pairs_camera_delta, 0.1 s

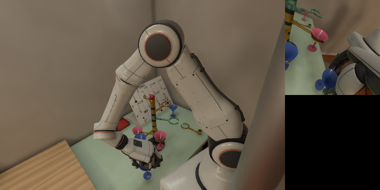R 16 340 742, 14 87 48, 99 -14 -4, 63, tips 21 23 177, 34 108 178, 9 108 178, -14 58 90, -30 56 81. Base. Camera 790, -9 -87 -48

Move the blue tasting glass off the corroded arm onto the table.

position x=-2 y=+25 z=+13 rotation rx=-0.4 ry=-0.7 rz=+0.8 grip=-3 thumb thumb_x=+0 thumb_y=+2 thumb_z=+0 index index_x=+0 index_y=-1 index_z=+0 middle middle_x=+0 middle_y=-1 middle_z=+0 ring ring_x=+0 ring_y=+0 ring_z=+1 little little_x=+0 little_y=+0 little_z=+0 | base forward=+0 left=+0 turn_left=+0.0
